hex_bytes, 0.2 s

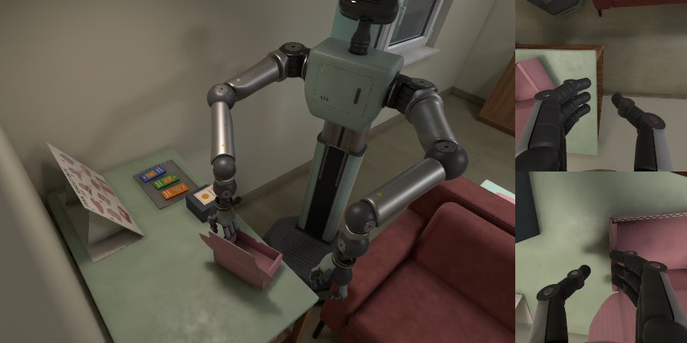R -69 962 750, -6 100 -3, 83 3 -55, 30, tips 0 -25 145, 23 21 145, 0 23 146, -23 23 147. L 265 882 503, -8 100 3, 58 7 -81, 31, tips 0 25 145, 23 -24 146, 0 -24 146, -23 -23 147. Base. Camera 1824, 4 65 75, 100 -7 0

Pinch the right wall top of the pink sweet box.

80181286A800800800BFD80080080080080080080080080080080080080B8097FE800800800BFF800800800800800800800800800800800800800800800
